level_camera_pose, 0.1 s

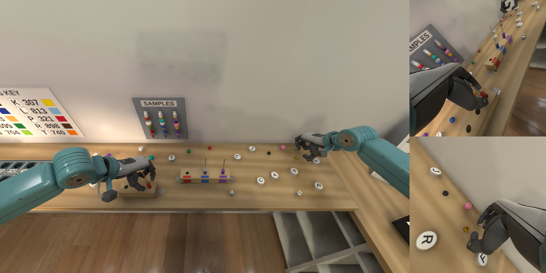R 404 523 422, 0 100 0, -18 0 98, 14, tips 17 26 107, 17 67 108, 7 43 74. L -190 481 266, 12 99 -7, -50 0 -86, 15, tips 15 -26 125, 15 -68 126, 6 -44 74. Base. Head 0 45. Camera 549, 0 71 71, 100 0 0
R601631355500600500482500598014t500500500i500500500m500500500 L452620316512599493450500414015t500500500i500500500m500500500 B500500500 E500500

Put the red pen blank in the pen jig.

Rt499500500 L453622316512599493450500414015i500501500
